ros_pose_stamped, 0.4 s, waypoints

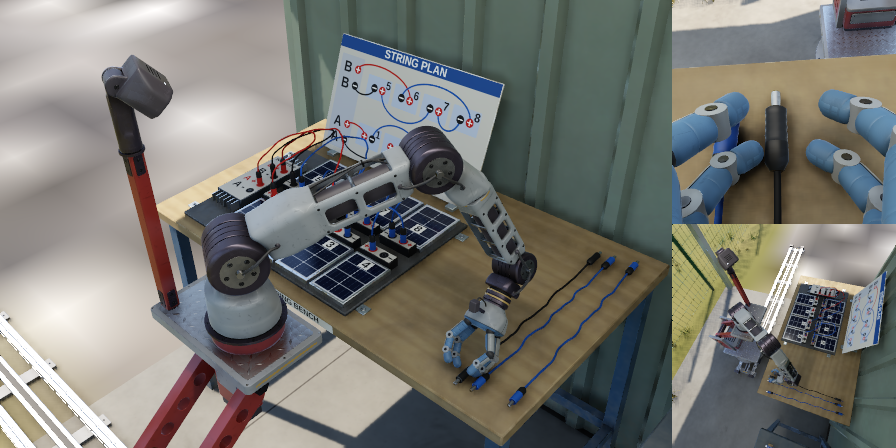R 558 -324 30, -77 -6 -64, -1 100 -8, 43, tips 18 -29 147, 18 30 147, -18 23 146, -18 -23 147. Camera -415 -1007 1267, 55 60 -58, 71 -70 -6
pose: {position: {x: 0.5578, y: -0.3241, z: 0.0301}, orientation: {x: -0.010, y: -0.905, z: 0.037, w: 0.424}}
gripper: {position: 0.0433}
thumb: {thumb_x: 0.0184, thumb_y: -0.0293, thumb_z: 0.1468}
index: {index_x: 0.0184, index_y: 0.0300, index_z: 0.1469}
middle: {middle_x: -0.0184, middle_y: 0.0228, middle_z: 0.1464}
ring: {ring_x: -0.0184, ring_y: -0.0227, ring_z: 0.1469}

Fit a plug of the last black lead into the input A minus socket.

pose: {position: {x: 0.5627, y: -0.3162, z: 0.0284}, orientation: {x: 0.007, y: -0.888, z: 0.006, w: 0.461}}
gripper: {position: 0.0431}
thumb: {thumb_x: 0.0184, thumb_y: -0.0292, thumb_z: 0.1467}
index: {index_x: 0.0184, index_y: 0.0299, index_z: 0.1466}
middle: {middle_x: -0.0184, middle_y: 0.0227, middle_z: 0.1464}
ring: {ring_x: -0.0184, ring_y: -0.0236, ring_z: 0.1455}
